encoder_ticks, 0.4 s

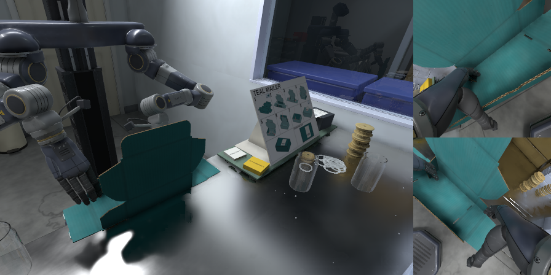R joints 53 63 -68 106 62 -96 34, 449 -187 860, -30 9 -95, 94 17 -28, 96, tips 15 -19 119, 21 113 120, 4 114 122, -13 114 117, -28 111 98. L joints 34 62 -91 107 35 -86 68, 453 71 771, -12 1 -99, -99 5 12, 96, tips 15 20 119, 21 -113 120, 4 -114 121, -13 -114 118, -29 -111 97. Torso joints 466. Base. Camera 1018 -271 1275, -63 60 -49, 67 74 5
2649,2764,1279,3259,2752,958,2438,96,15,-19,119,21,113,120,4,114,122,-13,114,117,-28,111,98,2440,2753,1009,3265,2444,1074,2819,96,15,20,119,21,-113,120,4,-114,121,-13,-114,118,-29,-111,97,466,0,0,2048

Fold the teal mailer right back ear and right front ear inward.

2611,2790,1287,3197,2750,913,2574,96,16,-19,119,21,112,120,4,114,122,-13,114,117,-28,112,97,2438,2747,1010,3236,2475,1085,2796,96,16,18,119,21,-113,120,3,-113,124,-9,-120,115,-29,-111,97,465,0,0,2048
